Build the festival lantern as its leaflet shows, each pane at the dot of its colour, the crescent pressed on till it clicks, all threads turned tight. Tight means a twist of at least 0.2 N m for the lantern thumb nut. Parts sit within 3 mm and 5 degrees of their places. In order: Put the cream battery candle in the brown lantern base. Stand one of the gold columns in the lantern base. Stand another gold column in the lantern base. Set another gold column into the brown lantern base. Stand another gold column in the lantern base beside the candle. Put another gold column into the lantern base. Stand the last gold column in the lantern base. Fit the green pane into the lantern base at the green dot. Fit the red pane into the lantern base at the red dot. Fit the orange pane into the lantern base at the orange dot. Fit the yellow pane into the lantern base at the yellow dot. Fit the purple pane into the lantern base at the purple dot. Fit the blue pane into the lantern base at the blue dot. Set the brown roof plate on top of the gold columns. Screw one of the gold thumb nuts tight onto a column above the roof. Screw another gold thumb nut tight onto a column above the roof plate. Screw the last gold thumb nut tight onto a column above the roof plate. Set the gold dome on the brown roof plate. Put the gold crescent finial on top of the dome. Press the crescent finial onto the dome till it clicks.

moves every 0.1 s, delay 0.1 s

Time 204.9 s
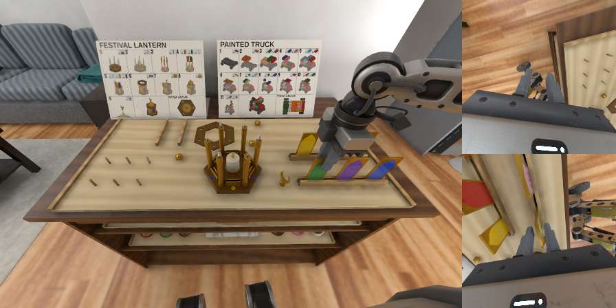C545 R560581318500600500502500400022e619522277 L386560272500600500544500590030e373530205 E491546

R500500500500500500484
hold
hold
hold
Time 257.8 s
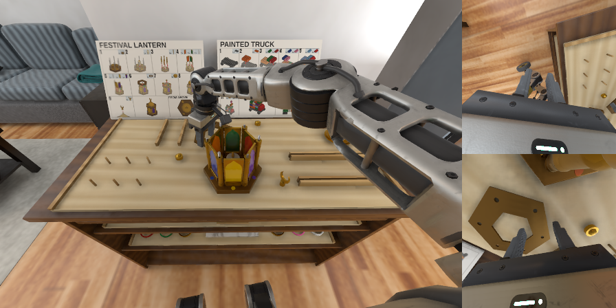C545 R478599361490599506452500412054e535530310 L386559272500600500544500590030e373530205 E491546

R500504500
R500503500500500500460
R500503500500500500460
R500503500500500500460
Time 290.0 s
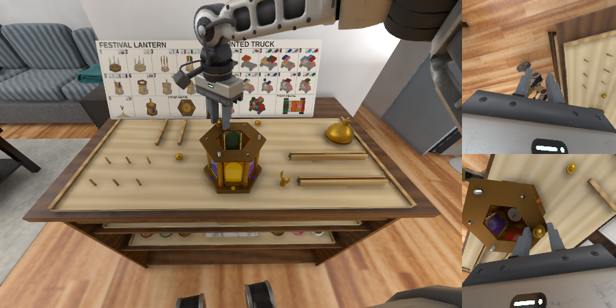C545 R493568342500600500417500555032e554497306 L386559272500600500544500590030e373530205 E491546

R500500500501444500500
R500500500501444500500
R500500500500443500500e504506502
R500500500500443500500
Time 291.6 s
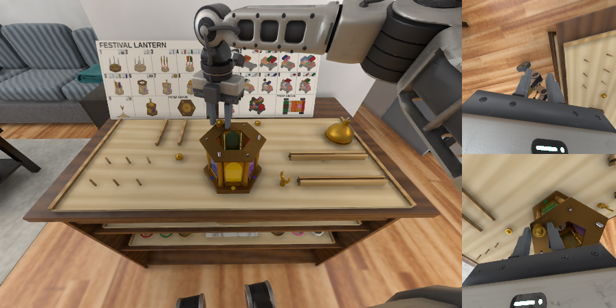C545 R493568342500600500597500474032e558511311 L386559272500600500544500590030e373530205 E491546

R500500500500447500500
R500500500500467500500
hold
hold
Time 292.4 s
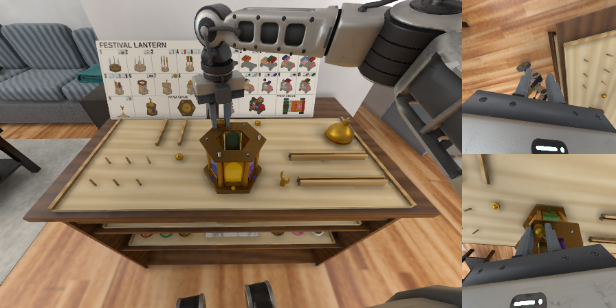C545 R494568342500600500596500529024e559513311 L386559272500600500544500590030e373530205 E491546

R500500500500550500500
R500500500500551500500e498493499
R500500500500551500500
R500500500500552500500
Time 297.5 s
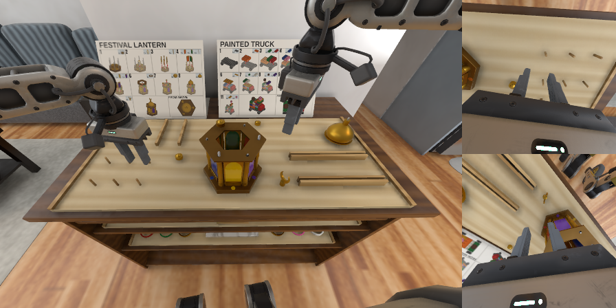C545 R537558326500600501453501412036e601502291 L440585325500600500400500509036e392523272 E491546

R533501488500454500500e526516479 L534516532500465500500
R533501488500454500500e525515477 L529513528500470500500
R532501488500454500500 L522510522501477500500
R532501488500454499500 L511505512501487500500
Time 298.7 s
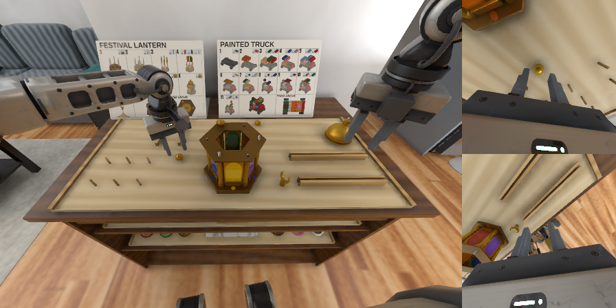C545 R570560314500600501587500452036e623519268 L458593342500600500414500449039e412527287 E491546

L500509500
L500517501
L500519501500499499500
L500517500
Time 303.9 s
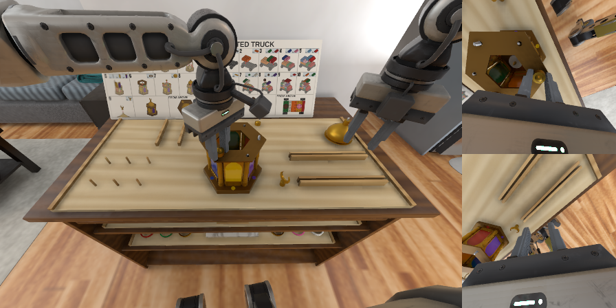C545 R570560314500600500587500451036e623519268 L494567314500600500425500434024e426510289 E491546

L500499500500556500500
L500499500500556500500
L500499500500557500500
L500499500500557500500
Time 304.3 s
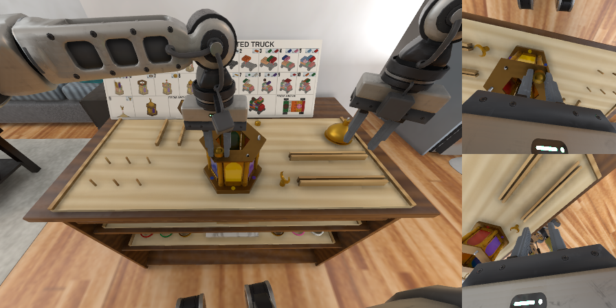C545 R570560315500600500587500451036e623519268 L494567314500600500401500513024e425514290 E491546

L500499500500556500500
L500499500500556500500
L500499500500556500500
L499499500500556500500
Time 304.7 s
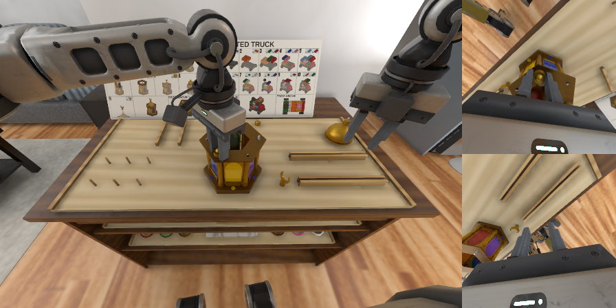C545 R570560315500600500587500451036e623519268 L494567314500600500445500584024e426517291 E491546

L499499500500556500500
L499499500500556500500
L499499500500557500500
L499499500500557500500
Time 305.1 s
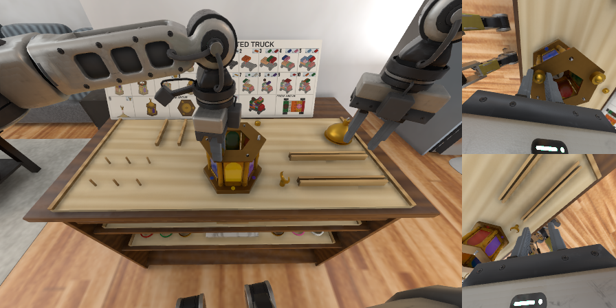C545 R570560315500600500587500451036e623519268 L494567314500600500528500596024e426519291 E491546

L499499501500556500500e500500500
L499499501500556500500
L499500501501556500500
L500500501501556500500
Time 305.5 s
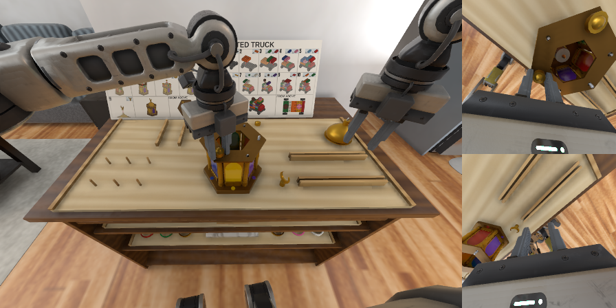C545 R570560315500600501587500451036e623519268 L494568314500600500591500542024e426521291 E491546

L500500501500556500500
L500499501500556500500
L500499501500556500500
L500499501500557500500
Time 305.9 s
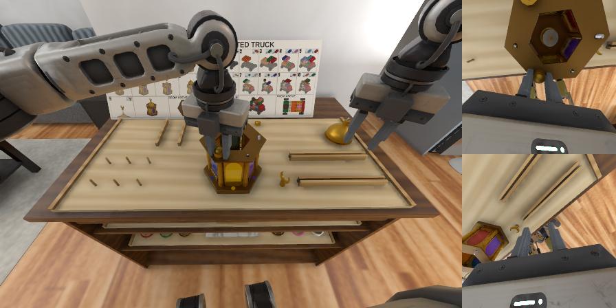C545 R570560315500600500587500451036e623519268 L494568314500600500591500458024e426522292 E491546

L500500501500549500510
L500500501500508500509
L500499500500464500500
L500500499500445500500
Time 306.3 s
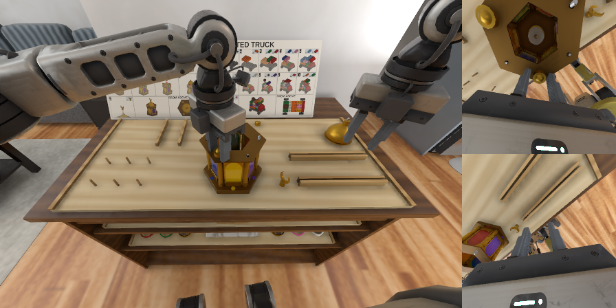C545 R570560315500600500587500451036e623519268 L494568314500600500564500424034e426523292 E491546

L500500500500442500500
L500500500500442500500
L500500500500441500500
L500500500500441500500
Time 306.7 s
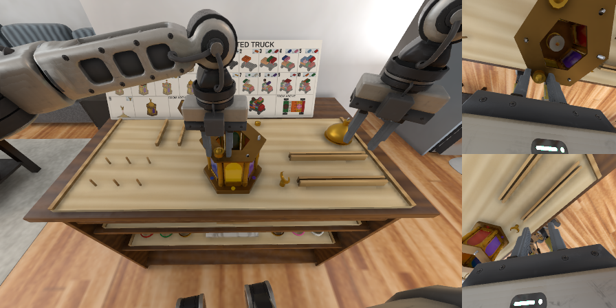C545 R570560315500600500587500451036e623519268 L494567314500600500599500510033e426522292 E491546

L500500500500442500500
L500500500500442500500e500492499
L500500500500441500500
L500500500500441500500
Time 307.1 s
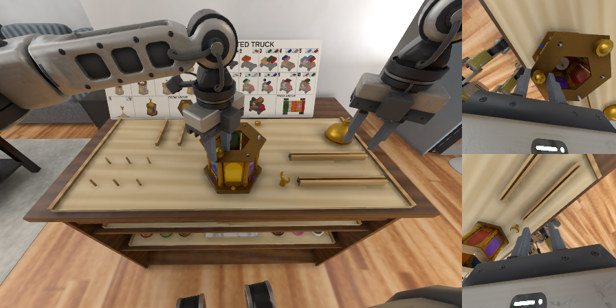C545 R570560315500600500587500451036e623519268 L494567314500600500554500584033e426520291 E491546

L500500500500442500500
L500500500500442500500
L500500500500442500500
L500500500500442500500
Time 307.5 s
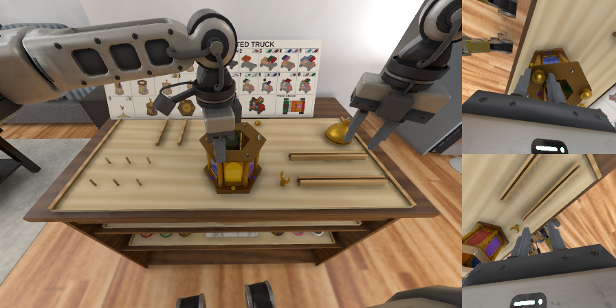C545 R570560315500600501587500451036e623519268 L494567314500600500469500595033e426517291 E491546

L500500500500441500500
L500500500500441500500
L500500500500442500500
L500500500500442500500
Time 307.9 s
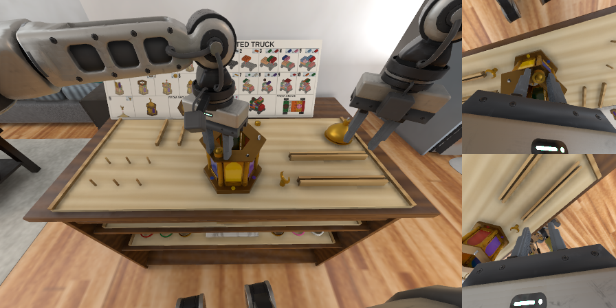C545 R570560315500600500587500451036e623519268 L494567314500600500406500535033e425515291 E491546

L500500500500442500500
L500500500500442501500
L500500500500442501500
L500500500500441500500e502489498
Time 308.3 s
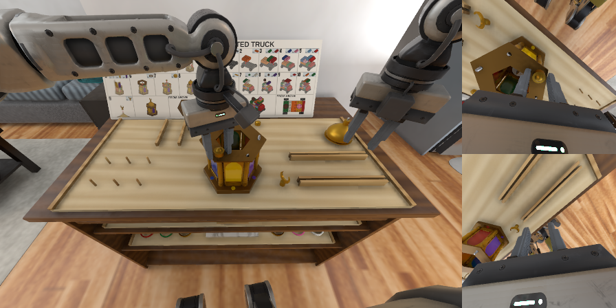C545 R570560315500600500587500451036e623519268 L494567314500600500414500449033e426513290 E491546

L500500500500441499500
L500500500500442500500
L500500500500446500500
L500500500500466500500
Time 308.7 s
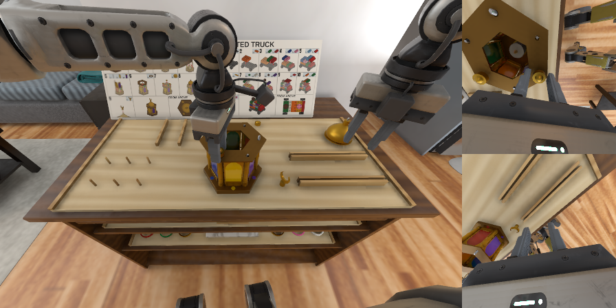C545 R570560315500600500587500451036e623519268 L494567314500600500485500401033e426508289 E491546

hold
L500500500
L500500500500500500500
hold
hold
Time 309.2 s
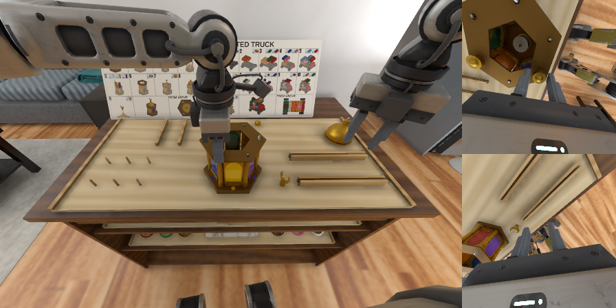C545 R570560315500600500587500451036e623519268 L494567314500600500505500400033e426507289 E491546

L500500500500525500486
L500500500500550500500
L500500500500558500500
L500500500500558500500
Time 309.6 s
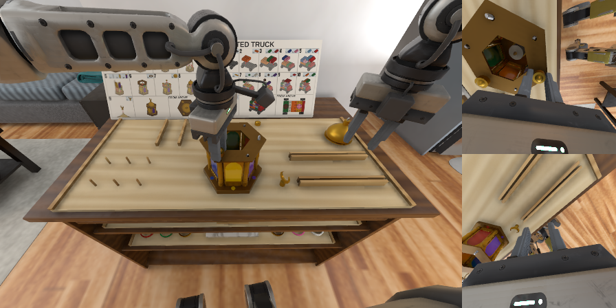C545 R570560315500600500587500451036e623519268 L494567314500600500458500409024e426509289 E491546

L500500500500558500493
L500500500500559500504
L500500500500559500500
L500500500500558500500
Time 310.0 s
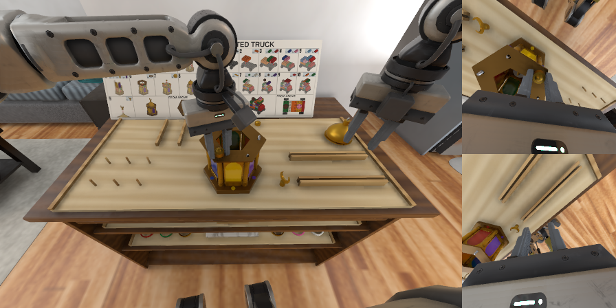C545 R570560315500600500587500451036e623519268 L494567314500600500406500466024e426513290 E491546

L500500500500558500500
L500500500500559500500
L500500500500559500500
L500500500500558500500
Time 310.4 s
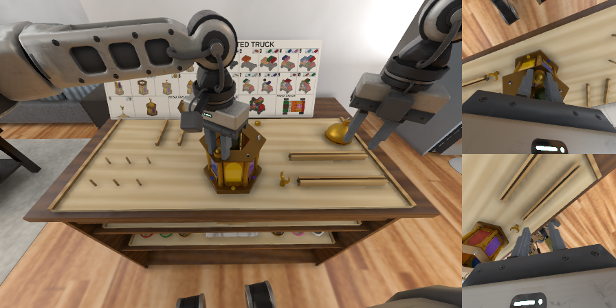C545 R570560315500600500587500451036e623519268 L494567314500600500414500551024e426516291 E491546

L500500500500558500500
L500500500500559500500
L500500500500559500500
L500500500500558500500
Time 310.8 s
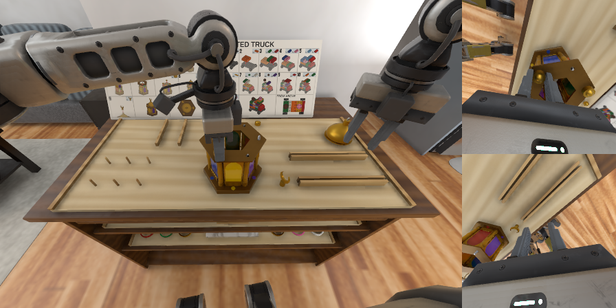C545 R570560315500600500587500451036e623519268 L494568314500600500498500600024e426519291 E491546

L500500500500558500500
L500500500500559500500
L500500500500559500500
L500500500500558500500
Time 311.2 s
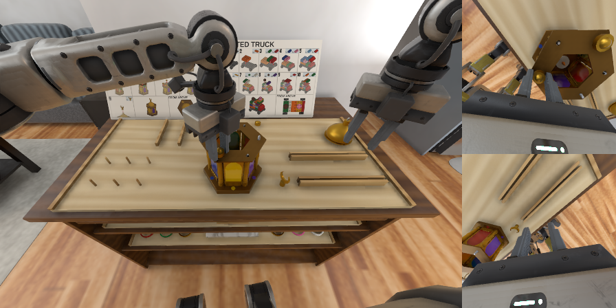C545 R570560315500600500587500451036e623519268 L494568314500600500569500573024e426521291 E491546

L500500500500558500500
L500500500500559500500
L500500500500559500500
L500500500500558500500
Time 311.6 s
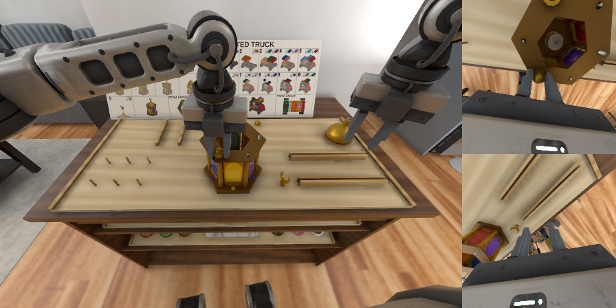C545 R570560315500600500587500451036e623519268 L494568314500600500598500481024e426522292 E491546

L500500500500558500500
L500500500500551500510
L500500500500509500509
L500500500500465500500
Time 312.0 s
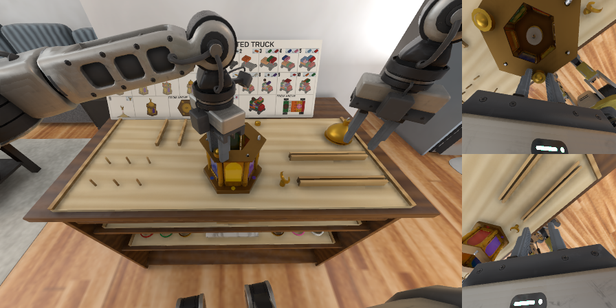C545 R570560315500600500587500451036e623519268 L494568314500600500560500420029e426524292 E491546

L500500500500445500500e499492499
L500500500500442500500
L500500501500442500500
L500500500500441500500
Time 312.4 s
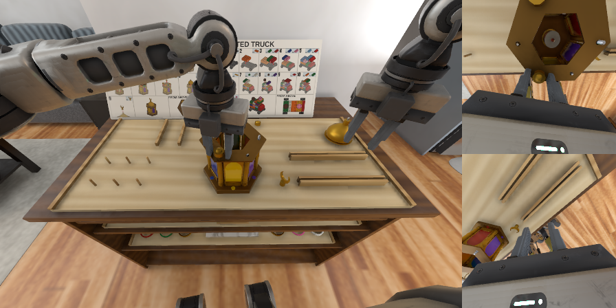C545 R570560315500600500587500451036e623519268 L494567314500600500599500487033e426521292 E491546

L500500500500441500500
L500500500500442500500
L500500500500442500500
L500500500500442500500
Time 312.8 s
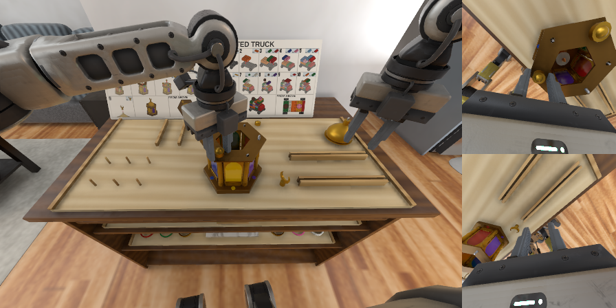C545 R570560315500600501587500451036e623519268 L494567314500600500572500570033e426520291 E491546

L500499500500441500500
L500499500500441500500
L500500500500442500500
L500501500500442500500
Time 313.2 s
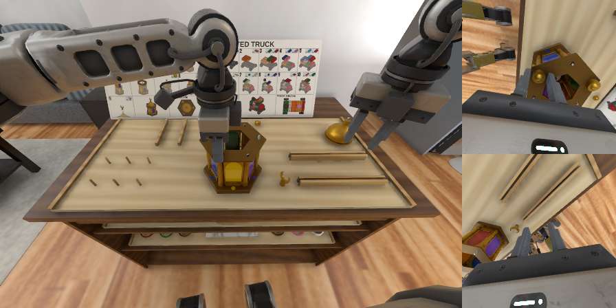C545 R570560315500600500587500451036e623519268 L494567314500600500491500600033e426518291 E491546

L500500500501442500500
L500500500501442500500
L500500500500441500500
L500500500500441500500
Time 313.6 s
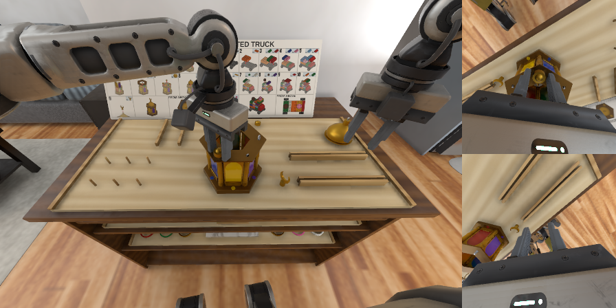C545 R570560315500600500587500451036e623519268 L494567314500600500417500556033e426516291 E491546

L500500500500442500500
L500500500500442500500
L500500500500442500500e500490498
L500500500500442500500
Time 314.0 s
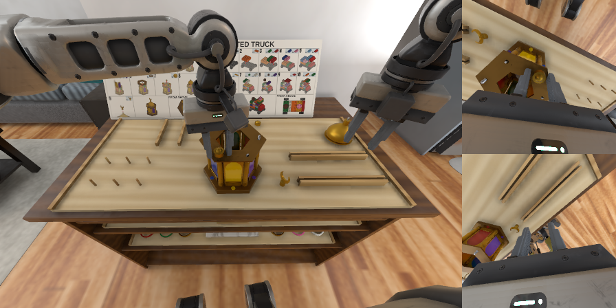C545 R570560315500600500587500451036e623519268 L494567314500600500405500470033e426514290 E491546

L500500500500441500500
L500500500500441500500
L500500500500442500500
L500500500500446500500
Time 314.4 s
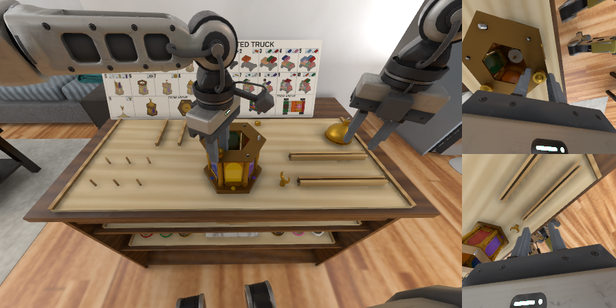C545 R570560315500600500587500451036e623519268 L494568314500600500464500407033e426510290 E491546

L500500500500466500500
hold
hold
hold
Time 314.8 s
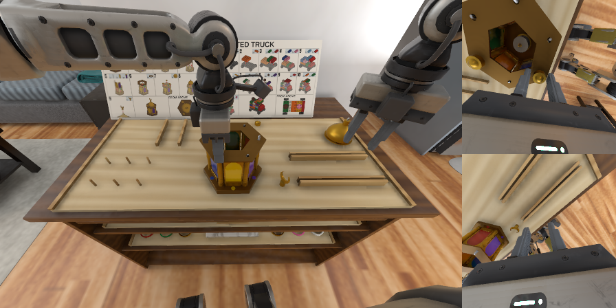C545 R570560315500600500587500451036e623519268 L494568314500600500504500400033e426508289 E491546

L500500500500525500486
L500500500500549500500
L499500500500557500500
L499500500500558500500
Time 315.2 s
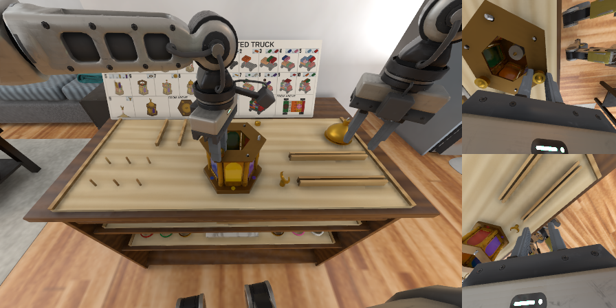C545 R570560315500600500587500451036e623519268 L494568314500600500458500409024e426510290 E491546

L499500501500559500500
L500500501500559500493
L500500501500558500504
L500500501500558500500
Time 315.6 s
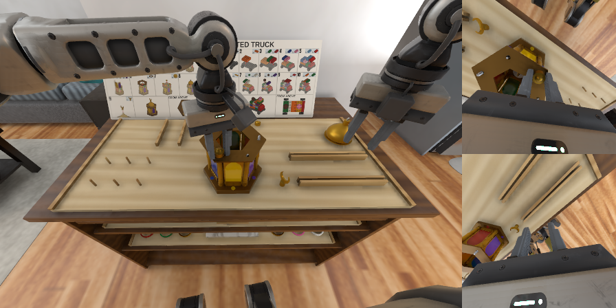C545 R570560315500600501587500451036e623519268 L494568314500600500403500476024e426513290 E491546

L500500501500559500500
L500500501500559500500
L500500501500558500500
L500500501500558499500
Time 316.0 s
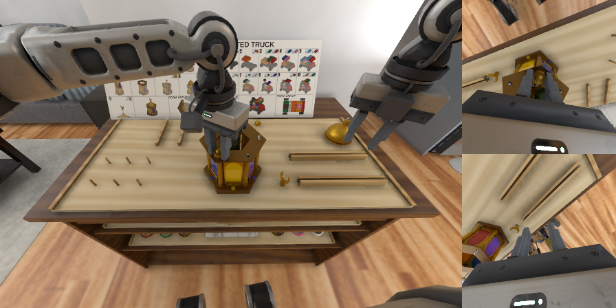C545 R570560315500600501587500451036e623519268 L494568314500600500421500561024e426516291 E491546

L500500501500559499500
L500500501500559500500
L500500500500558500500
L500500500500558500500
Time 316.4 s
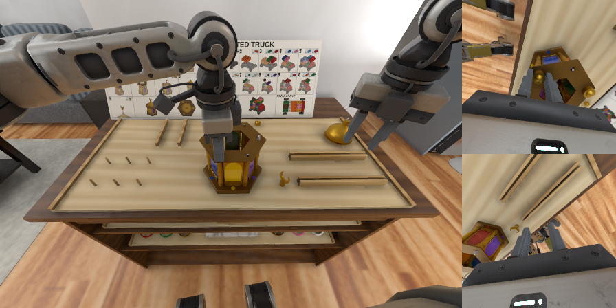C545 R570560315500600501587500451036e623519268 L494568314500600500498500600024e426519291 E491546

L500500500500558500500
L500500500500559500500
L500500500500559500500
L500500500500558500500
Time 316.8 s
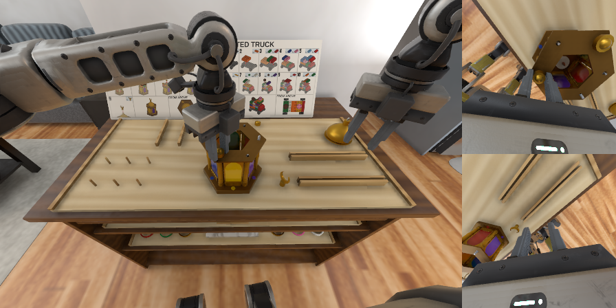C545 R570560315500600500587500451036e623519268 L494568314500600500576500564024e426521291 E491546

L500500500500558500500
L500500500500559500500
L500500500500559500500
L500500500500558500500
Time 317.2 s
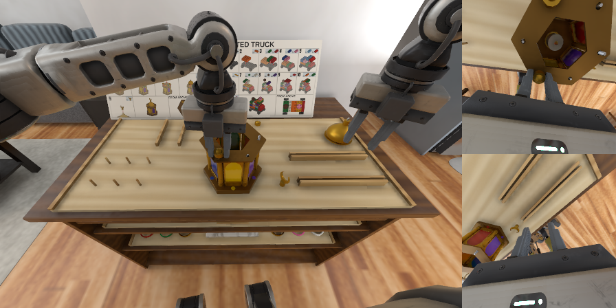C545 R570560315500600500587500451036e623519268 L494568314500600500598500481024e426523292 E491546

L500500500500558500500
L500500500500551500510
L499500500500509500509
L500500500500465500500
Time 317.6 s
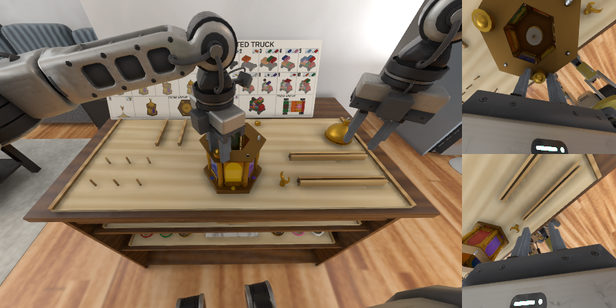C545 R570560315500600500587500451036e623519268 L494568314500600500560500420034e426524292 E491546

L500500500500445500500e499492499
L500500500500442500500
L500500500500442500500
L500500500500441500500
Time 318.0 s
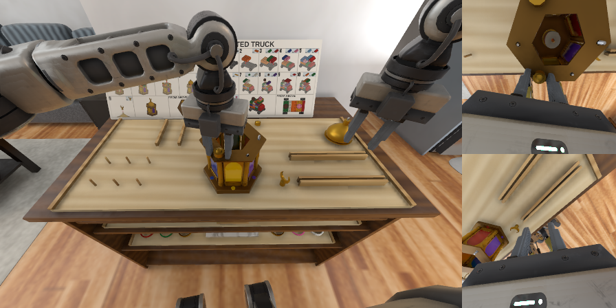C545 R570560315500600500587500451036e623519268 L494568314500600500599500487033e426521292 E491546

L500500500500441500500
L500500500500442499500
L500500500500442499500
L500500500500442500500
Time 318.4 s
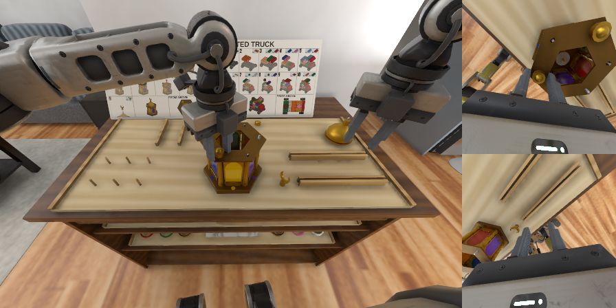C545 R570560315500600501587500451036e623519268 L494568314500600500572500569033e426520291 E491546

L500500500500441500500
L500500500500441500500
L500500500500442500500
L500500500500442500500
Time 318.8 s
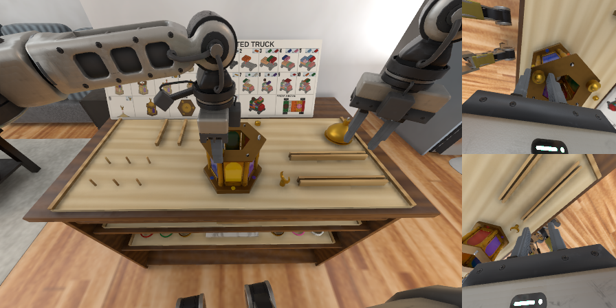C545 R570560315500600500587500451036e623519268 L494568314500600500502500600033e426519291 E491546

L500500500500442500500
L500499500500442500500
L500499500500441500500
L500500500500441500500
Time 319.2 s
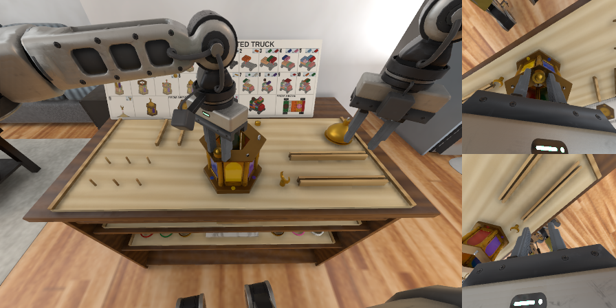C545 R570560315500600500587500451036e623519268 L494567314500600500417500556033e426517291 E491546

L500501500500442500500
L500500500500442500500
L500500500500442500500e500490498
L500500500500442500500
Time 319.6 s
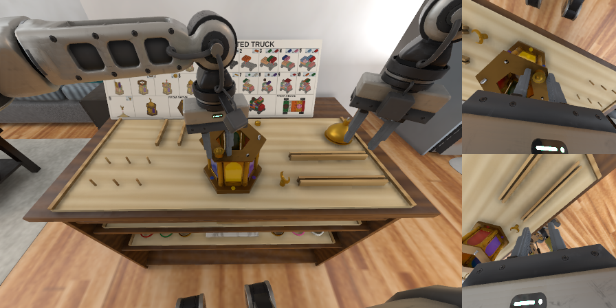C545 R570560315500600500587500451036e623519268 L494568314500600500405500470033e426514290 E491546

L500500500500441500500
L500500500500441500500
L500500500500442500500
L500500500500446500500
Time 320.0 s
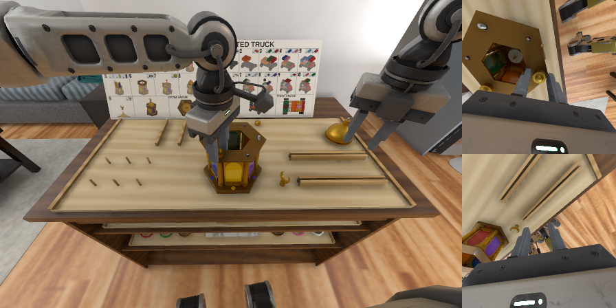C545 R570560315500600500587500451036e623519268 L494568314500600500464500407033e426511290 E491546

L500500499500466500500
hold
hold
hold
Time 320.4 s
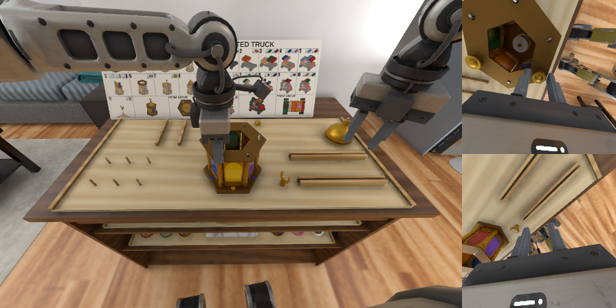C545 R570560315500600500587500451036e623519268 L494568314500600500504500400033e426508289 E491546

L500500501500525500486
L500500501500549500500
L500500500500557500500
L500500500500558500500
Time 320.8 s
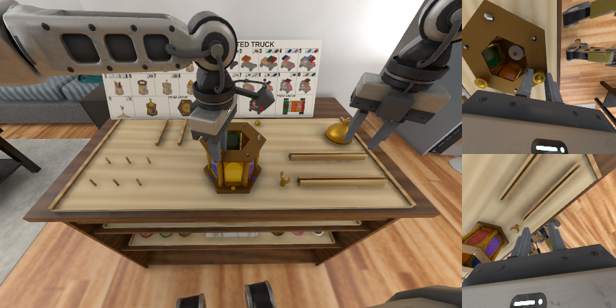C545 R570560315500600500587500451036e623519268 L494568314500600500458500409024e426510290 E491546

L500500500500559500500
L500500500500559500493
L500500500500559500504
L500500500500559500500
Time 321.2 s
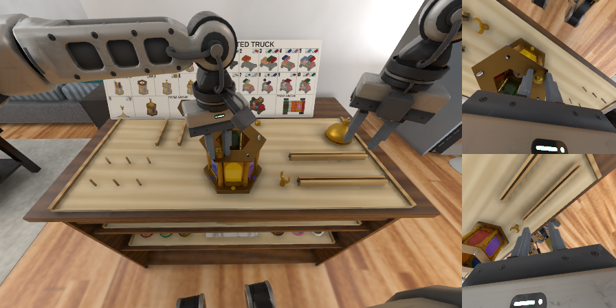C545 R570560315500600500587500451036e623519268 L494568314500600500403500477024e426514290 E491546

L500500500500558500500
L500500500500558500500
L500500500500559500500
L500500500500559500500
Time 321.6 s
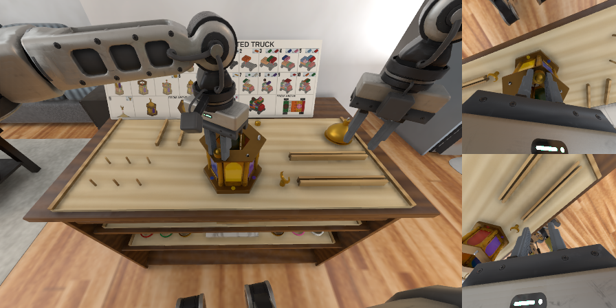C545 R570560315500600500587500451036e623519268 L494568314500600500421500561024e426517291 E491546

L500500500500558500500
L500500500500558500500
L500500500500559500500
L500500500500559500500
